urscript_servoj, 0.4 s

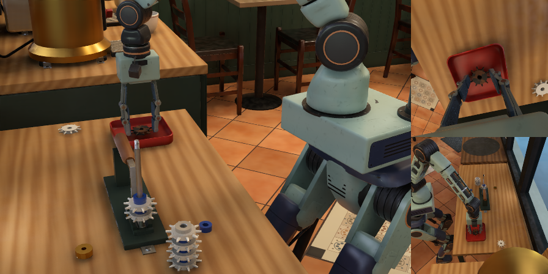R joints 45 32 -1 109 0 39 -124, 355 -336 33, 0 0 -100, 98 -22 0, 55. Torso joints 328. Base. Camera 861 851 592, -46 -78 -42, -86 51 0
servoj([0.7927, 0.5648, -0.0103, 1.8977, 0.0065, 0.6812, -2.1556])
rq_move(153)
set_torso([0.328])
set_base([0.000, 0.000, 0.0000])

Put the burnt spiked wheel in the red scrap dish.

servoj([0.7919, 0.5864, -0.0093, 1.8999, 0.0051, 0.6565, -2.1530])
rq_move(170)
set_base([0.000, 0.000, 0.0001])
